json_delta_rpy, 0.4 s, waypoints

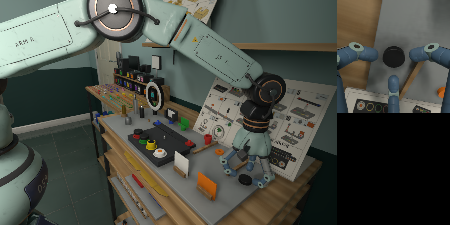R 618 -191 850, 0 -1 -100, -8 100 -1, 49, tips 0 -32 134, 29 16 133, -28 16 133. Base. Camera 281 -512 1195, 30 89 -35, 95 -32 1

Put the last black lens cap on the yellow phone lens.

{"arm": {"position": {"x": 0.2, "y": 0.1, "z": -18.8}, "rotation": {"roll": 0.7, "pitch": -0.1, "yaw": 0.0}, "grip": 0.28, "thumb": {"thumb_x": 0.0, "thumb_y": 5.0, "thumb_z": -1.0}, "index": {"index_x": -5.0, "index_y": -2.0, "index_z": -1.0}, "middle": {"middle_x": 4.0, "middle_y": -2.0, "middle_z": -1.0}}, "base": {"forward": 0.0, "left": -0.1, "turn_left": 0.0}}
